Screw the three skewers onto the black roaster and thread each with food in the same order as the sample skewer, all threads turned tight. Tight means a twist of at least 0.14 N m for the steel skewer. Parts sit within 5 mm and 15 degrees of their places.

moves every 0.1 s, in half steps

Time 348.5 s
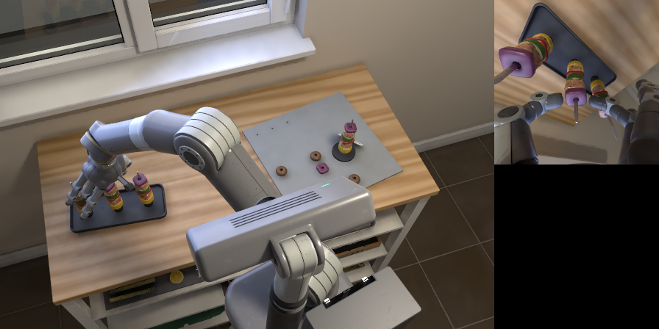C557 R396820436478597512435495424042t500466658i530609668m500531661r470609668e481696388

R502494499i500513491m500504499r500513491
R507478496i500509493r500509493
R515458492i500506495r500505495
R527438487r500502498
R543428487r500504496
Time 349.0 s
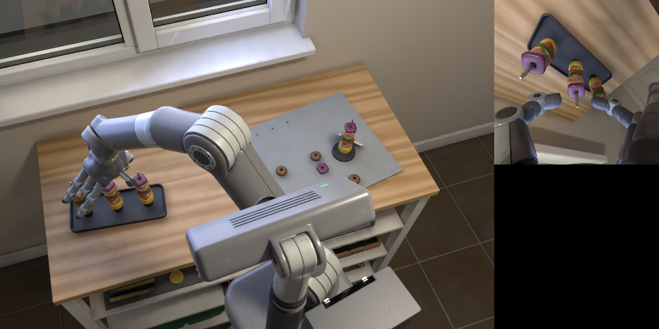C557 R399811434478597513436495424048t500463658i530624658m500535660r470620661e487690385

R570434495r500505496
R596450504
R616472516
R625490520r500501499
R628504523
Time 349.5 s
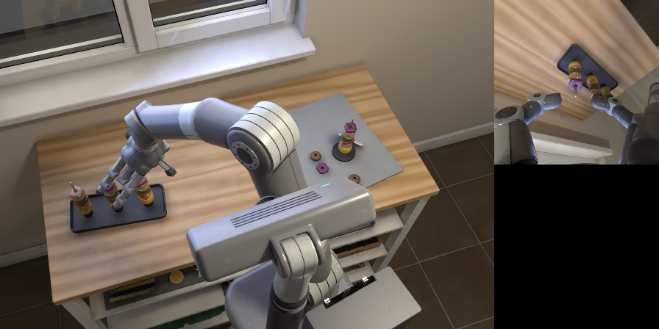C557 R430800436478597513436495424048t500463658i530624657m500535660r470625657e507678377

R627514527
R627522529
R627526529
R626528531
R624530532
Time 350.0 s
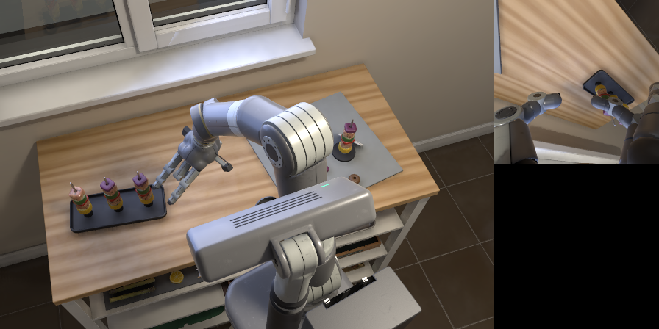C557 R465807444478597512436495424048t500463658i530624657m500535660r470625657e521674374

R622534532
R622538532
R620538531500506500500
R620540531502512501500e520506526
R620542531502518501500e521508531
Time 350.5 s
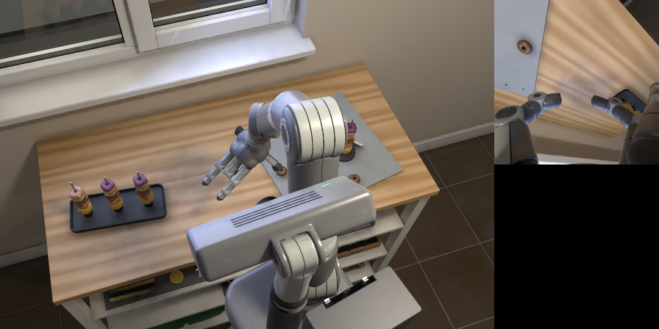C557 R499817452478596514431495428048t500463658i530624657m500535660r470625657e529675379

R619542533503522503500e529512537
R619544533503526503500
R612542529503528503500
R591534523505524504500
R574528518506520502500
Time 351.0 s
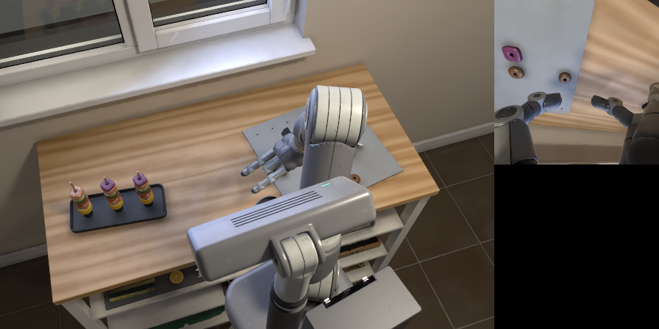C557 R529828460478595522417493445048t500463658i530624657m500535660r470625657e540679390

R567526519504518501500
R569528521504518501500
R575532521503518503500
R579532522503518503500
R581534523504516501500e587532514
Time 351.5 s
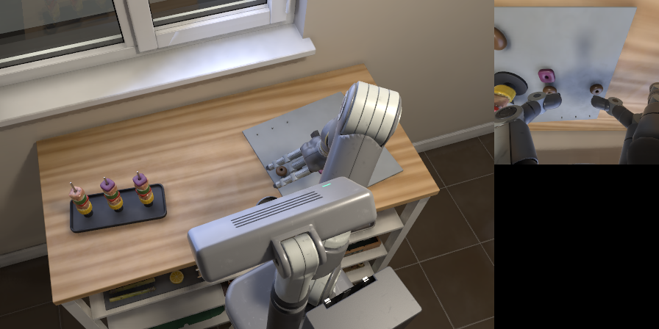C557 R550837466480594528409493460048t500463658i530624657m500535660r470625657e557685397

R578534524504514501500e591536509
R565526520504512501500e572530503
R544518512504508501500e548522501
R521510506e527512501
Re510504501
